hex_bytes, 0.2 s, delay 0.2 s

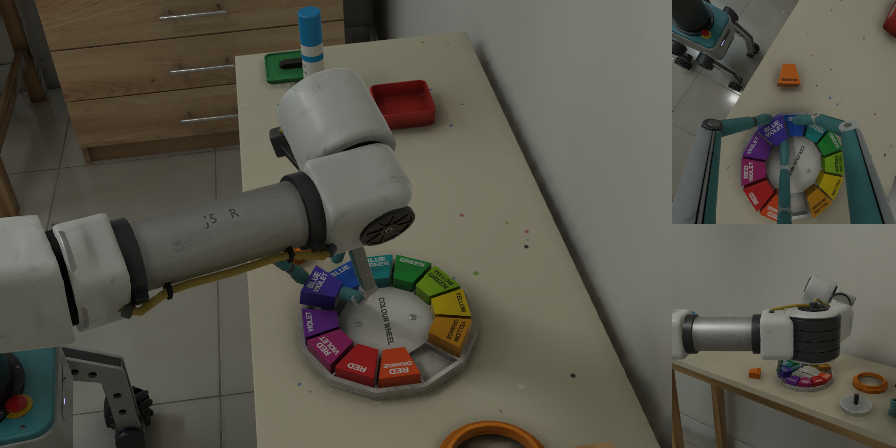R -47 683 705, -7 93 37, 99 3 13, 38, tips 0 -27 200, 19 11 198, -23 14 199. Camera 1513, -4 65 76, 100 6 0

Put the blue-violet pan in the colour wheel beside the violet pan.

7FE8048098008007FFDDA800800800800800800800800800
